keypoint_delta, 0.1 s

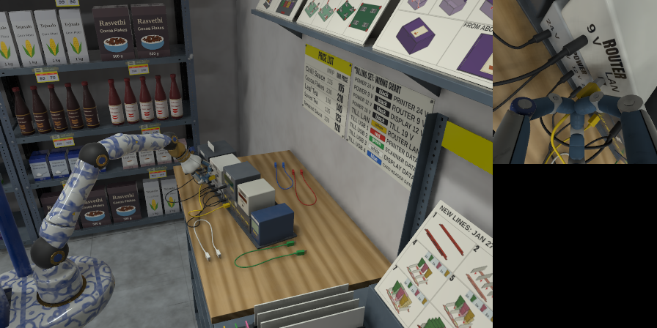R -185 840 1465, 53 83 18, 73 -34 -59, 0, tips 0 -7 135, 9 3 130, -4 6 135. Base. Camera 1790, -1 46 89, 100 2 0

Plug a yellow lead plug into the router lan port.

R504500502500501500500501500t500506496i499501500m508492494 B500500500
